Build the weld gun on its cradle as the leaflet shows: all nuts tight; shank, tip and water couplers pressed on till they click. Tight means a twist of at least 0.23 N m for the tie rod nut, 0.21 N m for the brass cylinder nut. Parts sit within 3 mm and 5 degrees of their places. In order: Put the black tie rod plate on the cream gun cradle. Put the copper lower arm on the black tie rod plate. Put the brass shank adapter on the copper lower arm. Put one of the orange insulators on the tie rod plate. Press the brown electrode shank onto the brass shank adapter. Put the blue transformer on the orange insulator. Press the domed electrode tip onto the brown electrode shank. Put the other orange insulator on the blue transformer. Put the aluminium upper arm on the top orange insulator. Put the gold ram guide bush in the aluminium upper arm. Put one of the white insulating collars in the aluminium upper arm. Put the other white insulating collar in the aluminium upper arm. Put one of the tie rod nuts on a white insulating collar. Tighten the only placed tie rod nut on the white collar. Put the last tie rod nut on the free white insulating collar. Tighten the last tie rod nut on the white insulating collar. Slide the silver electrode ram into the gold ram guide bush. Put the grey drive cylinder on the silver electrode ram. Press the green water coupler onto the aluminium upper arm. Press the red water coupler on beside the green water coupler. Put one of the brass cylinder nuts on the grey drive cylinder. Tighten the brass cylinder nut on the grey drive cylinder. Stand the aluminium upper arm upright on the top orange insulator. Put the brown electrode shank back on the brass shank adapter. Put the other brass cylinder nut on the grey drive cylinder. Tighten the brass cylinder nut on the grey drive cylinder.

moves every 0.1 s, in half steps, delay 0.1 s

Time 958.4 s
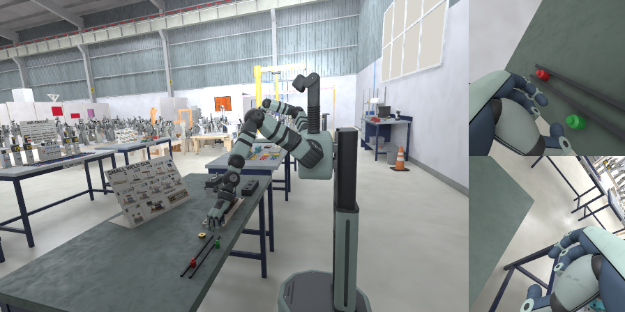C511 R525551703500600500413500549026t513513591i513566591m505537562r492534555e611513683 L478614462501600500557499582017t514482591i514441592m506464562r491466555e524511520

Li500499500
L504498502499500502500
hold
hold
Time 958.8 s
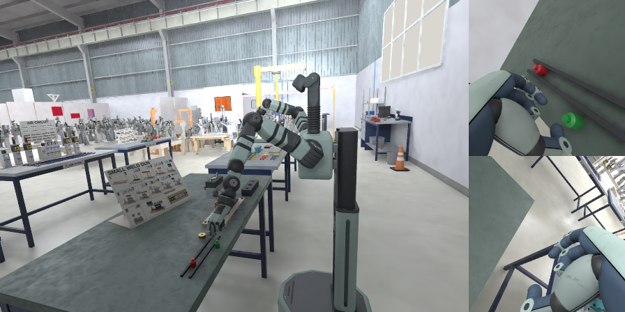C511 R525551703500600500413500549026t513513591i513566591m505537562r492534555e611513683 L478617461500600500555500583018t514482591i514439592m505464562r491466555e521515518

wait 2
L501498498
L500498500
hold
L501500498
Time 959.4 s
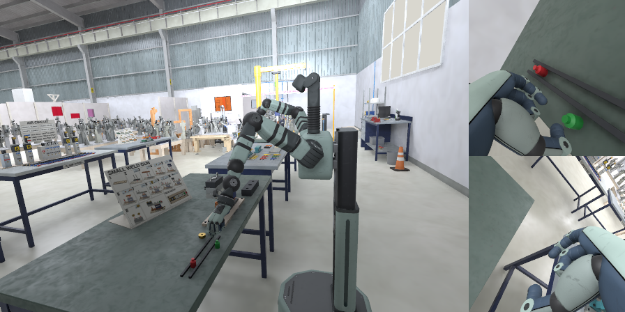C511 R525551703500600500413500549026t513513591i513566591m505537562r492534555e611513683 L478616461500600500555500583018t514482591i514439592m505464562r491466555e521515519

hold
hold
L504516497
L505534498500498500500
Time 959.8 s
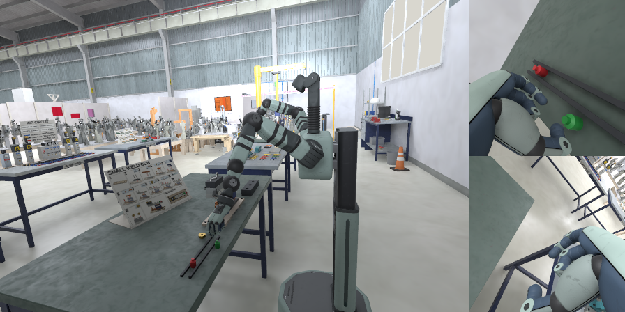C511 R525551703500600500413500549026t513513591i513566591m505537562r492534555e611513683 L478617461500600500555500583018t514482591i514439592m505464562r491466555e521515518

L504542497
L501538498
L501532498
L503524499t500498500i500502500
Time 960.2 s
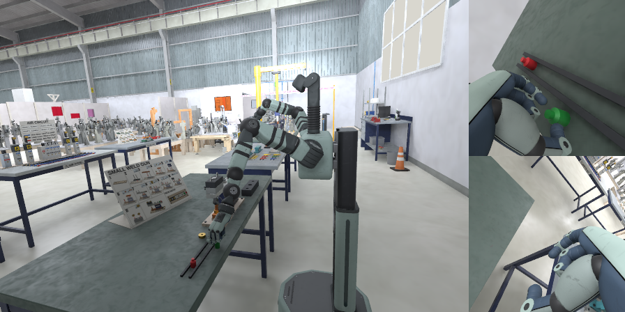C511 R525551703500600500413500549026t513513591i513566591m505537562r492534555e611513683 L478626461500600500555500584018t514482591i514439592m505464562r491466555e518521517

L503512499t501495500i501505500
L503504499
Li500505500
Lt500498500i500505500
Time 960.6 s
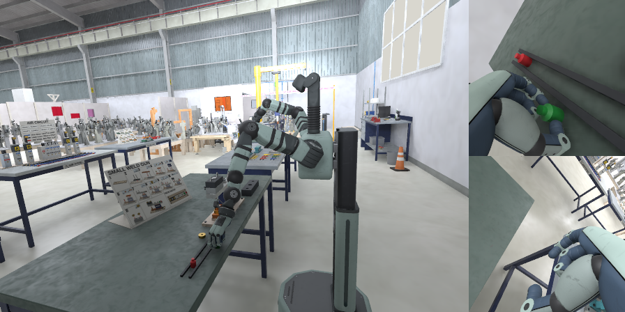C511 R525551703500600500413500549026t513513591i513566591m505537562r492534555e611513683 L478628461500600500555500584012t515478591i515444592m505464562r491466555e517523516

Li501505500
Lt500498500i501505500
Lt500501499i500501499
Lt500498498i500502498m500500499r500500499
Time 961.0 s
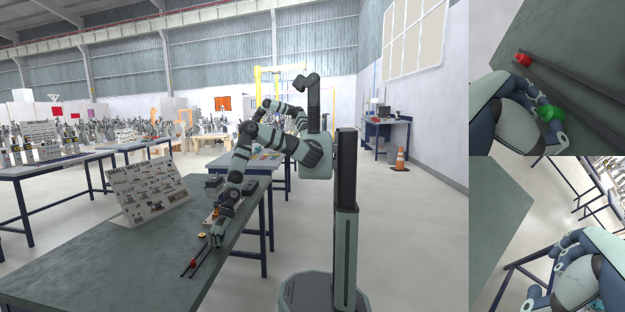C511 R525551703500600500413500549026t513513591i513566591m505537562r492534555e611513683 L478628461500600500554500584009t514477591i515448592m505464562r491466555e517523516

Lt500495498i500504497m500500497r500500497
Lt501494498i501505498
Lt501494498i501506498m500500497r500500498
Lm500500497r500500498
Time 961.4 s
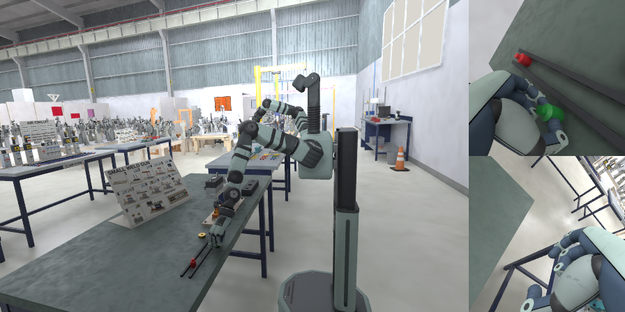C511 R525551703500600500413500549026t513513591i513566591m505537562r492534555e611513683 L478628461500600500554500584007t515475590i515448591m505464560r492466553e517523516

Li501507497r500500498
L502488501m500500497r500500498
L502476501r500500498
L502466501
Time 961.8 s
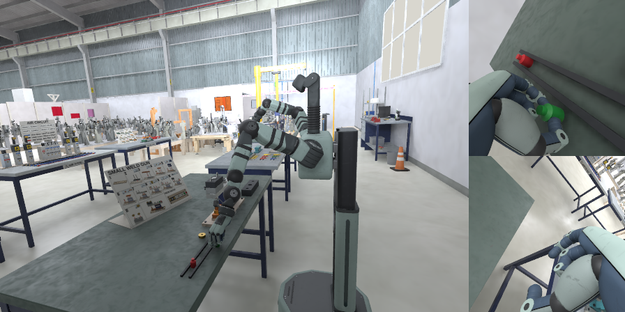C511 R525551703500600500413500549026t513513591i513566591m505537562r492534555e611513683 L478626461500600500554500584007t515475590i515449591m505464556r492466550e517522517

L504458502500502500500m500500498r500499498
L503444506500506500500
L504430513500508500500
L504414522500510500500m500499499r500499499
